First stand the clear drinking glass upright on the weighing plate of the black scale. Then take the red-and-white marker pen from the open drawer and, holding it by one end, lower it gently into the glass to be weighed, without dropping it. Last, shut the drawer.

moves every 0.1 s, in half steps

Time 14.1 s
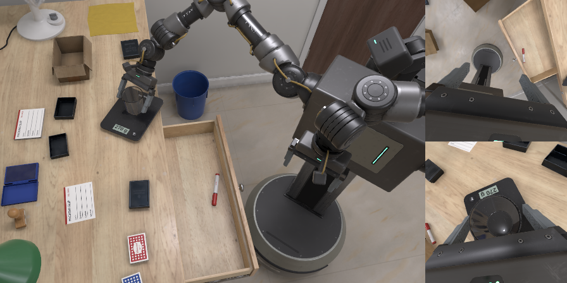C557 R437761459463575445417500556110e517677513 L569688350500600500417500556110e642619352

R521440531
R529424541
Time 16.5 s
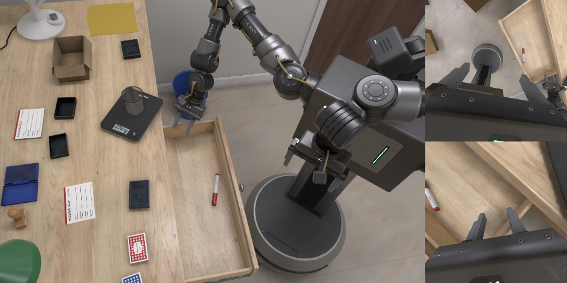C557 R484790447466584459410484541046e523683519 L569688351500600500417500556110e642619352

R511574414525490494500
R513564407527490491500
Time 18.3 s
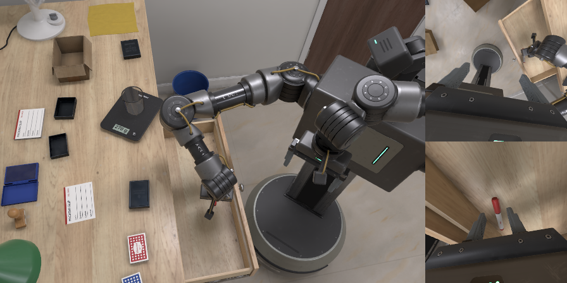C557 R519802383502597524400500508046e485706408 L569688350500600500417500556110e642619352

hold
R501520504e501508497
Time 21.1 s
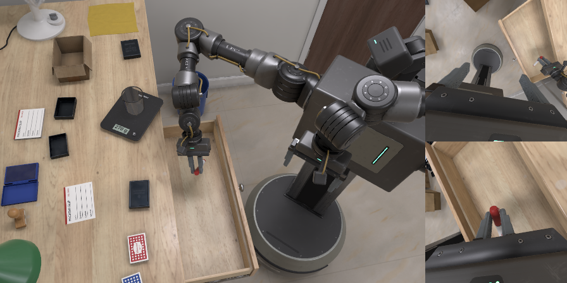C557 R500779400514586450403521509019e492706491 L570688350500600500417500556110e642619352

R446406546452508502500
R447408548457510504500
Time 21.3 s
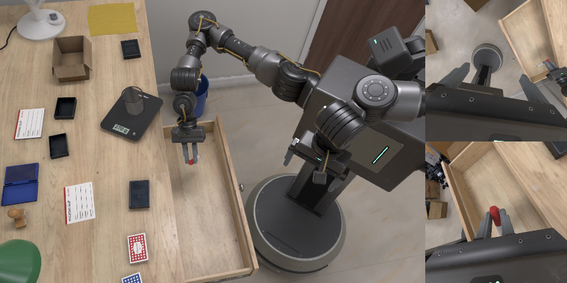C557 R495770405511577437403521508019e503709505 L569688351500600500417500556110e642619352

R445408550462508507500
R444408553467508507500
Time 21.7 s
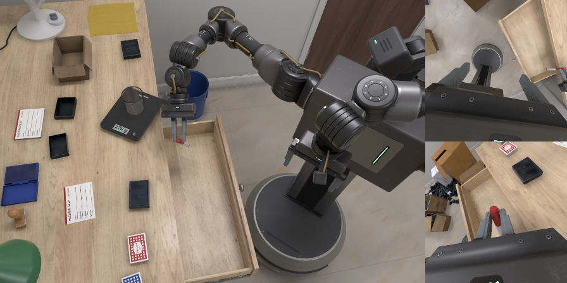C557 R484752415504561421402518509019e519713519 L570688350500600500417500556110e642619352

R439414557479506513500e540512524
R440418559484504516500e529500518
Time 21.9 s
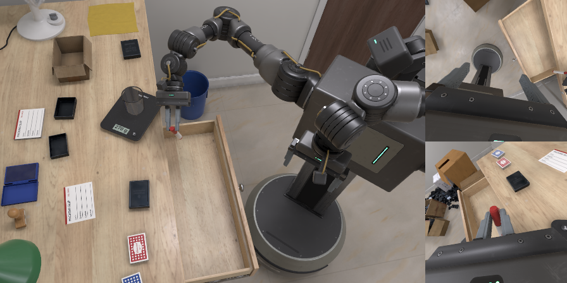C557 R478744421499556417401513510019e523715521 L569688350500600500417500556110e642619352

R440420559489502518500e518490511
R438422559492502520500e506482506
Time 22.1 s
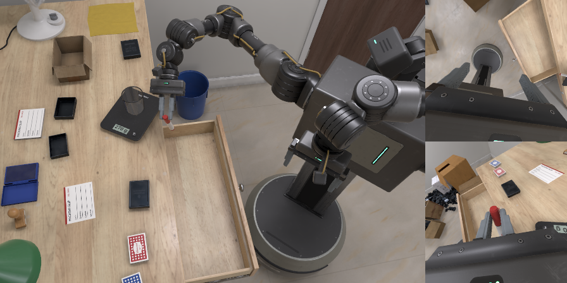C557 R472736427495553415401507510019e525714523 L569688350500600500417500556110e642619352

R432424561497500522500e494470500
R430430562501498523500
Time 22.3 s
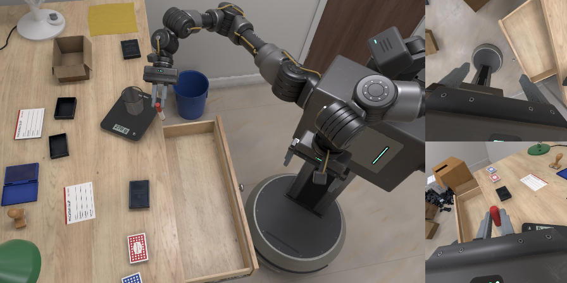C557 R465729433491551415400500510019e525711523 L570688350500600500417500556110e642619352

R426438563506496525500
R423448564509494527500
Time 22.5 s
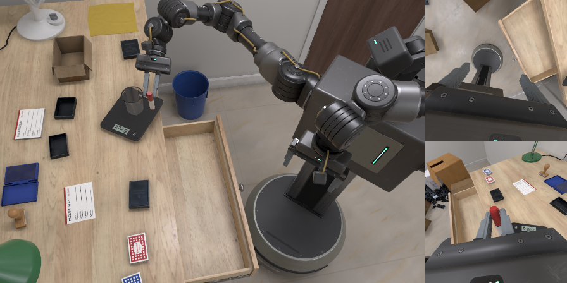C557 R460724438489552415401494509019e524706522 L569688350500600500417500556110e642619352

R423464558513494525500
R429486547520494521500
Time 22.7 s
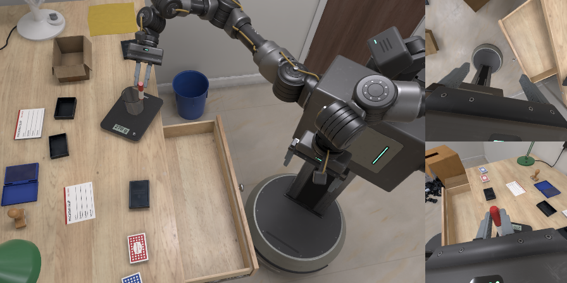C557 R453720444486554417401484506019e521700520 L570688350500600500417500556110e642619352

R447502531518494515500
R471506514
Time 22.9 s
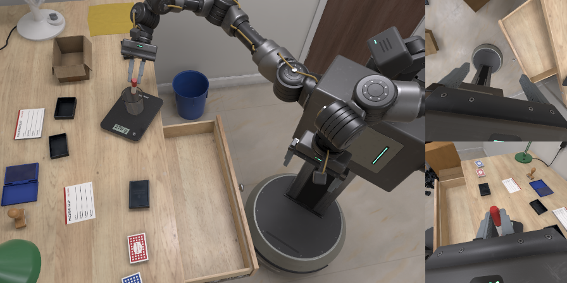C557 R446720448485559420402478502019e518695518 L569688350500600500417500556110e642619352

R491504503505500502500
hold
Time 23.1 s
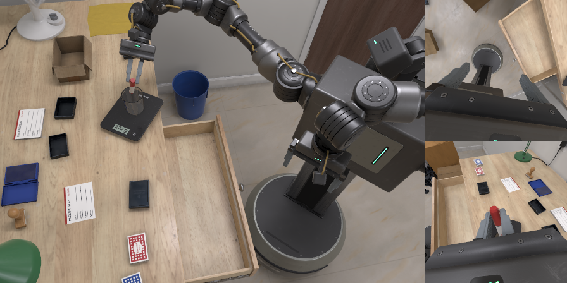C557 R445720449485559421403477502019e517694517 L569688350500600500417500556110e642619352

hold
R499522504
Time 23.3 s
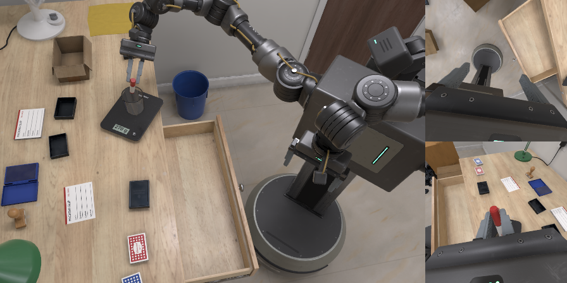C557 R446720449484560421403477502019e517694517 L570688350500600500417500556110e642619352

R497546510
R494562513
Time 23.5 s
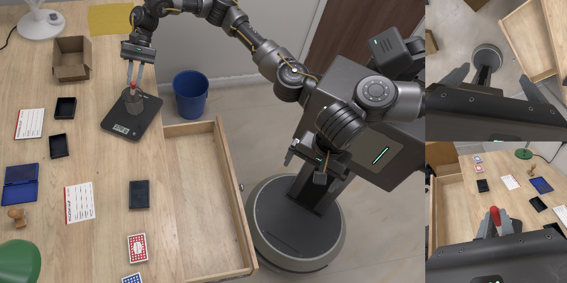C557 R445725450485560421403478502019e517695517 L570688350500600500417500556110e642619352

R494566515
R494566515
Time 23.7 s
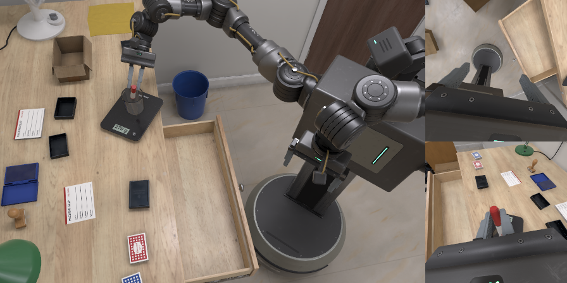C557 R444732451485560421403478502019e518697518 L569688350500600500417500556110e642619352

R496564514
R496554512
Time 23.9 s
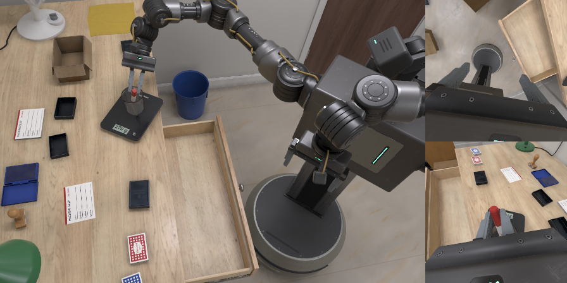C557 R444738452485560421403478502019e518699519 L569688350500600500417500556110e642619352

R497544510
R498530507
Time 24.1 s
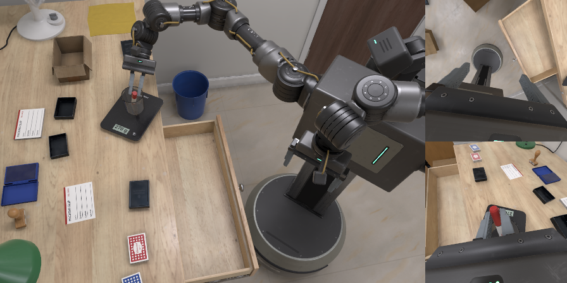C557 R444742453485560421403478502019e519700519 L569688350500600500417500556110e642619352

R499522504
R499512503
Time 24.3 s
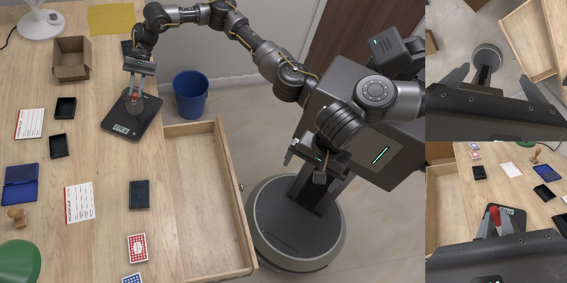C557 R443744454485560421403478502019e519701519 L569688350500600500417500556110e642619352

hold
hold
hold
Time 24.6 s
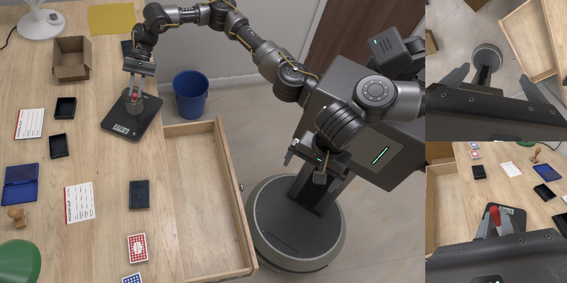C557 R443745454484560421403478502019e519701519 L569688350500600500417500556110e642619352

R502498499500500500521
hold
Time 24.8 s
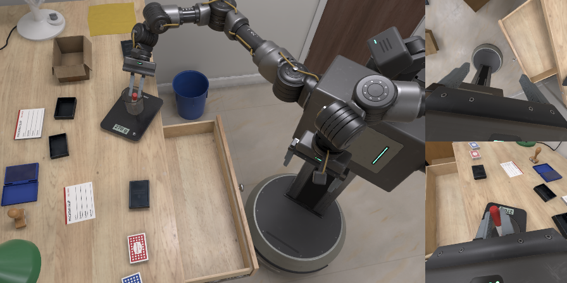C557 R443744454485560421403478502026e519701519 L569688350500600500417500556110e642619352

hold
R500500500
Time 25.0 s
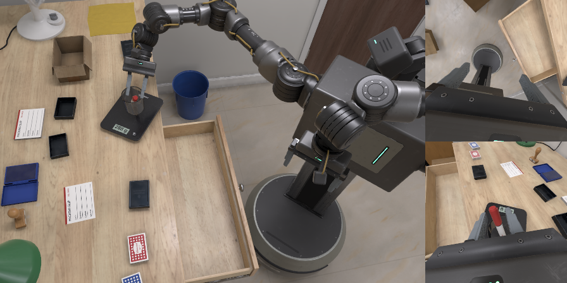C557 R443744454484560421403478502040e519701519 L569688350500600500417500556110e642619352

hold
hold
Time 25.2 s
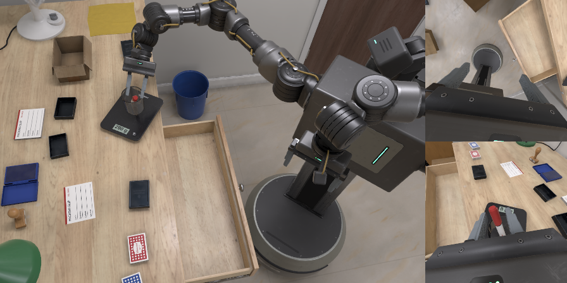C557 R443745454484560421403478502040e519701519 L569688350500600500417500556110e642619352

R502488506
R505470515
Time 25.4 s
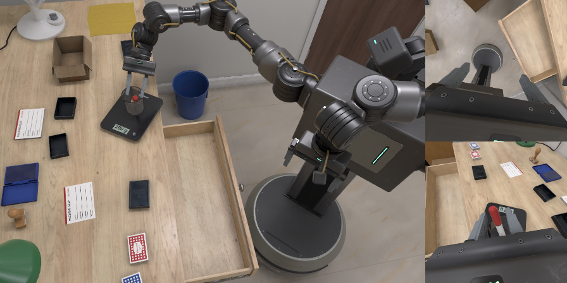C557 R443743454485560421403478502040e519701519 L569688350500600500417500556110e642619352

R507452527e506482506
R508440535
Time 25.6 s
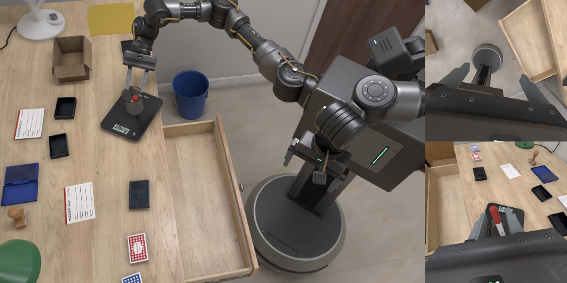C557 R444738457484560421403477502040e520699519 L569688350500600500417500556110e642619352

R508434535
R507438533
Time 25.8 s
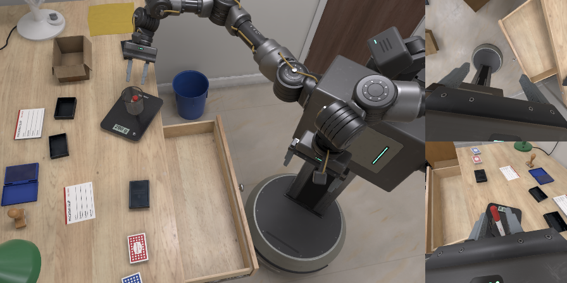C557 R445732461484560421403478502040e520696520 L570688350500600500417500556110e642619352

R506452525
R505474513
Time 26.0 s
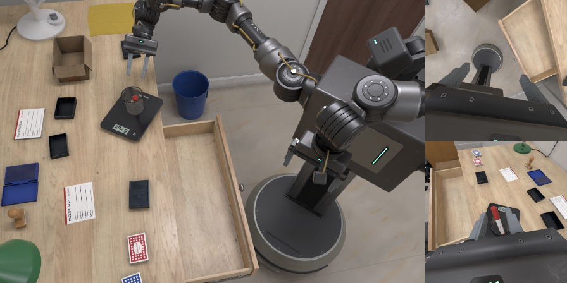C557 R445728463484560421403478502040e521692520 L570688350500600500417500556110e642619352

hold
hold
hold
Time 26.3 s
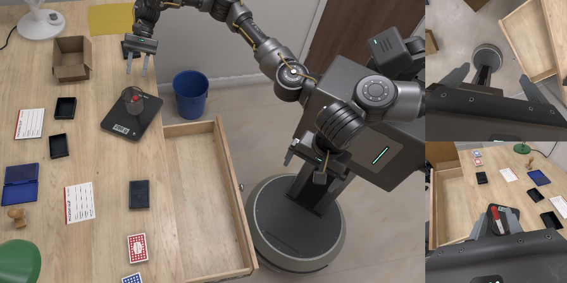C557 R445727464484560421403478502040e521691520 L570688350500600500417500556110e642619352

R529492492493478498460
R562486483488458496500
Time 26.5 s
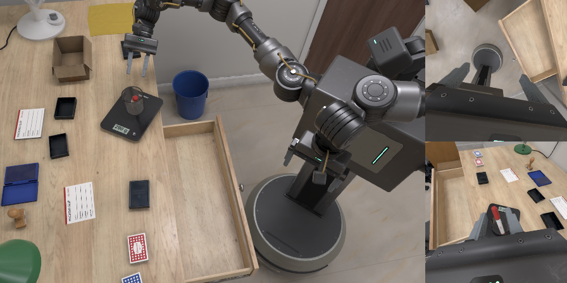C557 R447727463488559420402478499040e521690519 L569688351500600500417500556110e642619352

R588492487483442493500e485434475
R599508494480438492500e482426466
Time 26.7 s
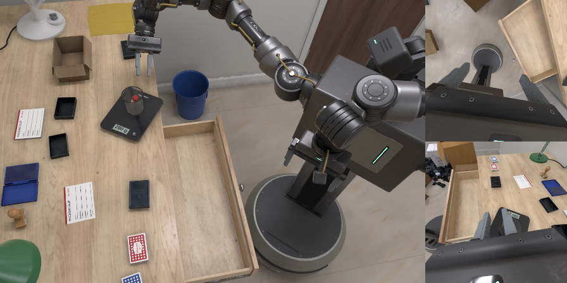C557 R452725462499556417403479486026e519685517 L569688351500600500417500556110e642619352

R610524507480434490500
R613534514477436489500
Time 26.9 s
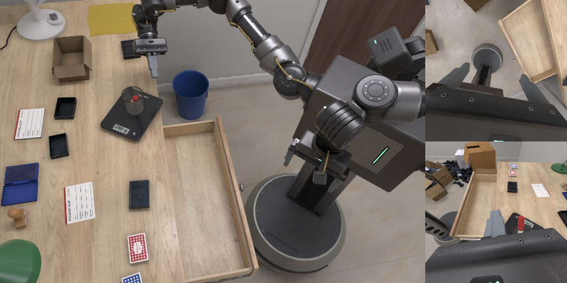C557 R465728462524549416409480463000e517677513 L570688350500600500417500556110e642619352

R615544520477436489500
R616552524478438486500
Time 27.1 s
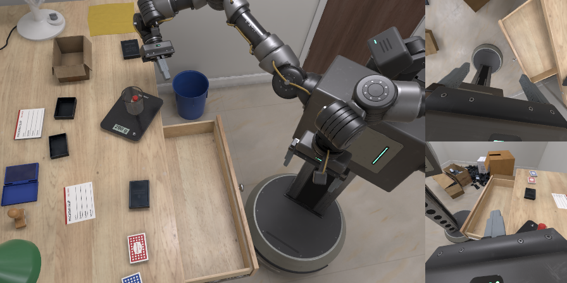C557 R476732464543541420418480446000e514672508 L570688350500600500417500556110e642619352

R613558527480444486500
R609560528481450487500
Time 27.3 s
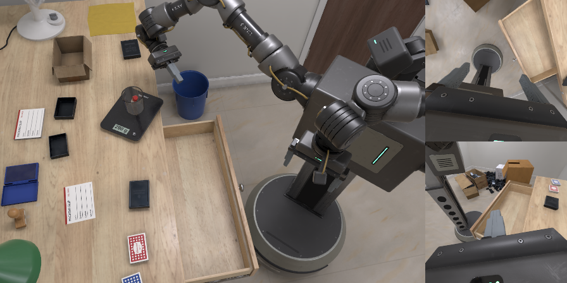C557 R487737466560534427429479432000e509669501 L569688350500600500417500556110e642619353

R608562531481454487500
R606564532483460489500
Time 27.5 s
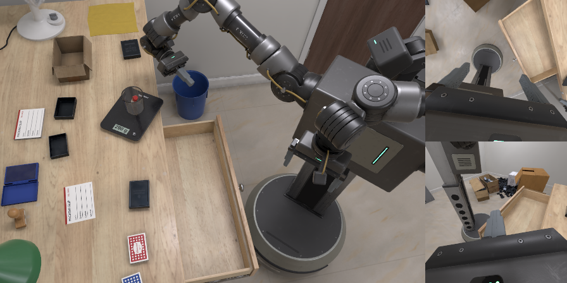C557 R497743469572526436440477424000e504669496 L569688350500600500417500556110e642619353

R601568529485466488500
R596568527488472489500
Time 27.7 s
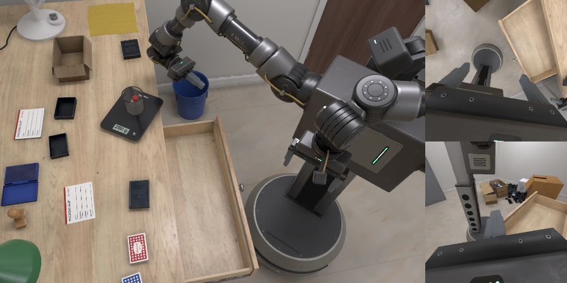C557 R507750472580520443448475418000e499672491 L569688350500600500417500556110e642619353

R593570525490476491500
R592572523490482491500
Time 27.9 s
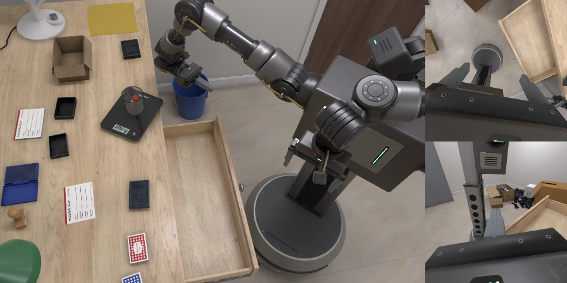C557 R516757475585515450454474415000e494677486 L569688350500600500417500556110e642619353

R592574522493488492500
R589576520494494494500
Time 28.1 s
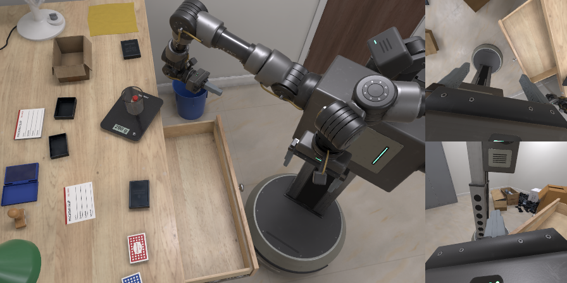C557 R525764477588510453457472414000e491684484 L569688350500600500417500556110e642619352

R588576517496500495500
R587578513498504494500
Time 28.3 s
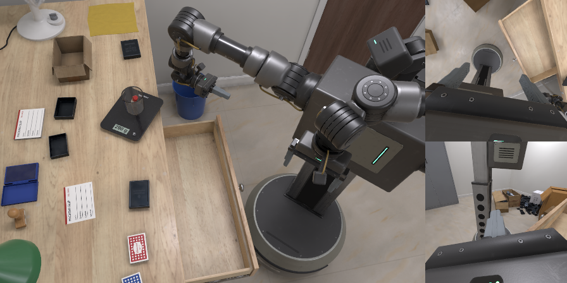C557 R534772479588508453457472414000e490692485 L569688350500600500417500556110e642619352

R585580509498510494500
R582580506499516496500
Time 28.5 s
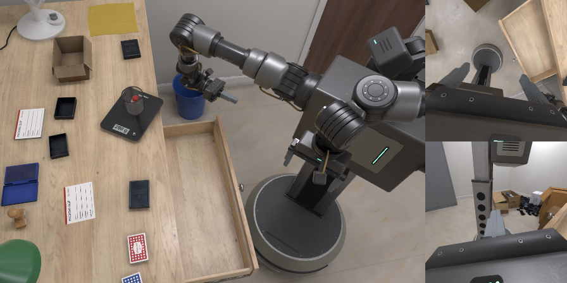C557 R542779480587505451454472416000e491701489 L569688350500600500417500556110e642619352

R582582499499522498500
R580586494502526499500
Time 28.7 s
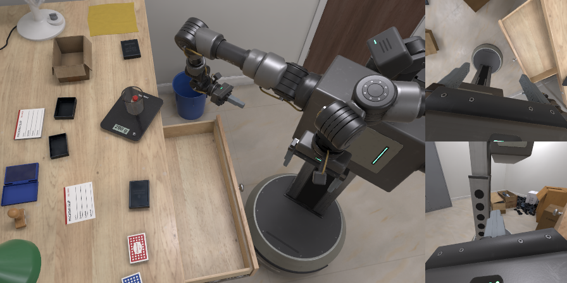C557 R550787480583504445448472420000e495710495 L569688350500600500417500556110e642619352

R577588484504532499500
R574588477504538501500
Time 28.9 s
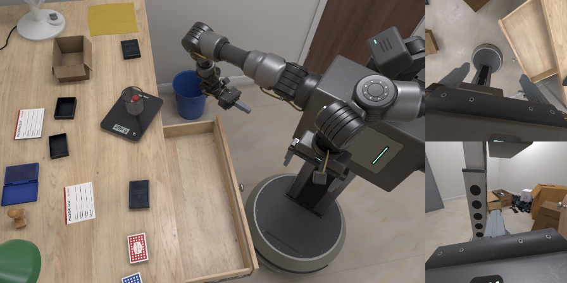C557 R556794479579504439442473423000e501719501 L569688350500600500417500556110e642619352

R567588462504546501500
R556584447505550502500
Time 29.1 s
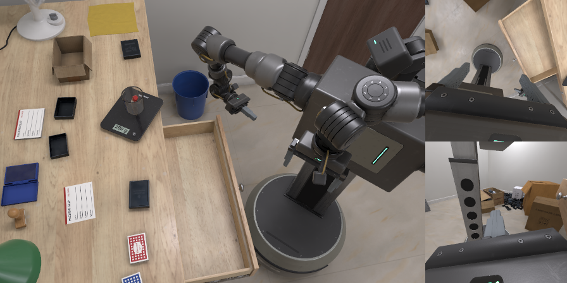C557 R563803477570504429432474431000e511729509 L569688350500600500417500556110e642619352

R537572424506556504500e622562566
R518558403506562506500
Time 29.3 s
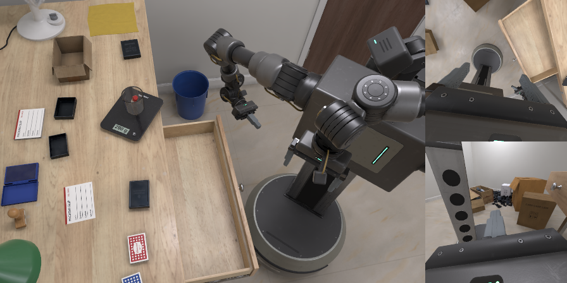C557 R568811471557505418421474444000e523736515 L570688351500600500417500556110e642619352

R490536391507566508500
R469518390508568510500
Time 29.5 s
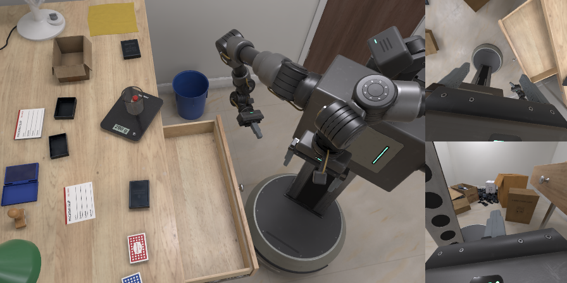C557 R569817458533509406410473466000e534740520 L570688351500600500417500556110e642619352

R453500398508566510500
R448490408508568510500
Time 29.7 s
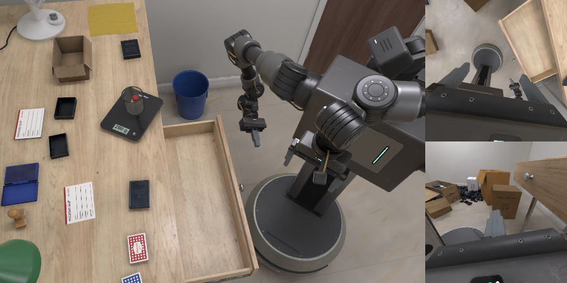C557 R566817451517511402406471481000e542741522 L570688350500600500417500556110e642619352

R444482417508568510500
R445478426508568510500
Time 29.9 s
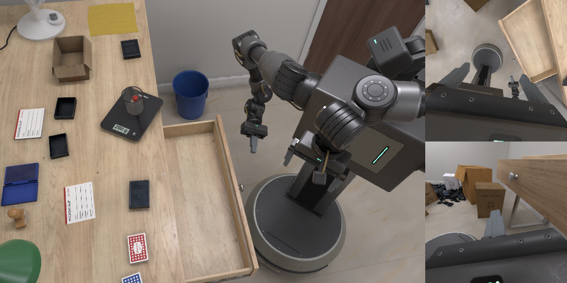C557 R559816440488514402406468507000e550743524 L569688350500600500417500556110e642619352

R445476432508566512500
R447474438508566512500
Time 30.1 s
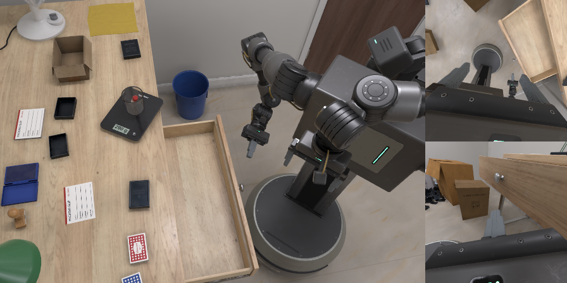C557 R554814434466516407411464527000e559746525 L570688350500600500417500556110e642619352

R446474440511566513500
R447472444511566513500
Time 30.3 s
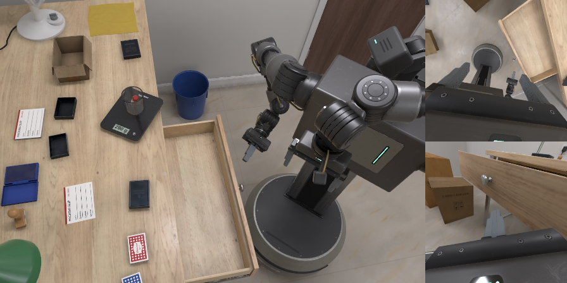C557 R549811428445517418421459545000e570752523 L569688350500600500417500556110e642619352

R454474452512558511500
R464478462511548507500
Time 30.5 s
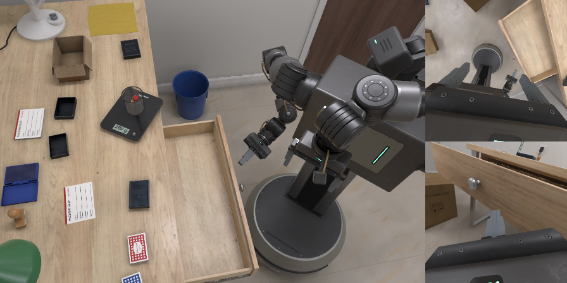C557 R544809423429517432433454558000e582758518 L570688350500600500417500556110e642619352

R477486476506530504500
hold
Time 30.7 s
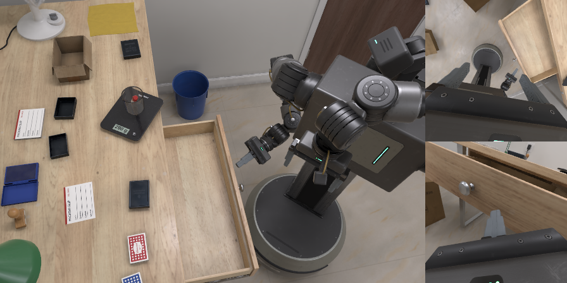C557 R541807420421518441441451565000e589763514 L570688350500600500417500556110e642619352

hold
hold
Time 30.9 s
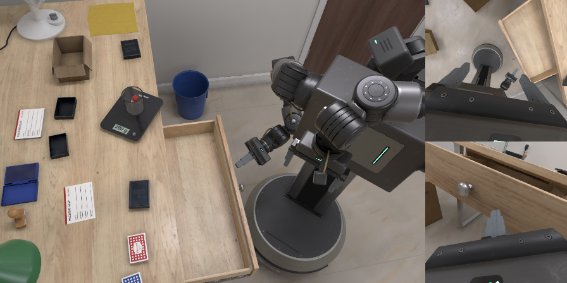C557 R541807420420518442442451565000e590763513 L570688350500600500417500556110e642619352

hold
R484500495
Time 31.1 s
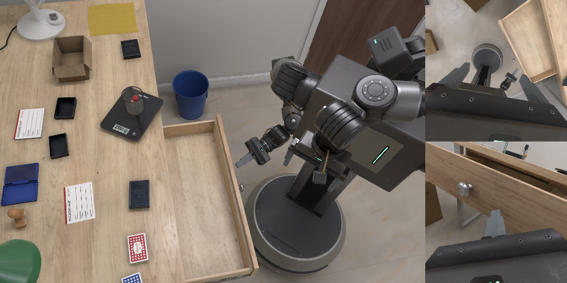C557 R541807420420517442442451565000e590763513 L569688351500600500417500556110e642619352

R465500491
R446500489
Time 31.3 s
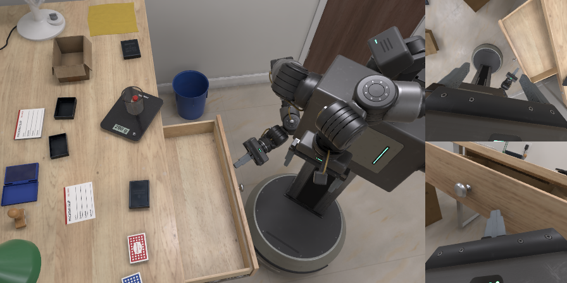C557 R538807419420517442442451565000e587764513 L570688350500600500417500556110e642619352

R437500490e448516497
R426498487e437516494
